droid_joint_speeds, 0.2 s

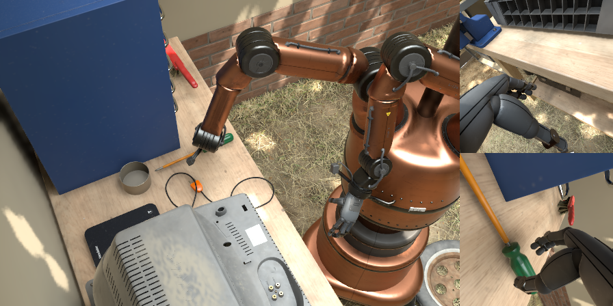R joints 59 45 -2 96 111 -55 -57, 146 -593 40, -27 24 -93, -67 -74 0, 48, tips 12 9 104, 20 70 106, 5 70 105, -8 34 55. L joints -82 79 -27 124 11 -23 87, 290 -171 46, -7 -45 -89, -94 -27 21, 81, tips 13 10 103, 18 -89 104, 3 -89 105, -11 -90 102. Torso joints 262. Camera 1044 -200 1384, -53 -20 -82, -33 94 -1

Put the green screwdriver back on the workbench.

[0.01, 0.27, 0.01, -0.29, 0.09, -0.15, -0.20, 0.40, 0.000, 0.000, 0.000, 0.000, 0.000, 0.000, 0.000, 0.000, 0.000, 0.000, 0.000, 0.000, 0.00, 0.00, 0.00, 0.00, 0.00, 0.00, 0.00, 0.00, 0.000, 0.000, 0.000, 0.000, 0.000, 0.000, 0.000, 0.000, 0.000, 0.000, 0.000, 0.000, 0.000]
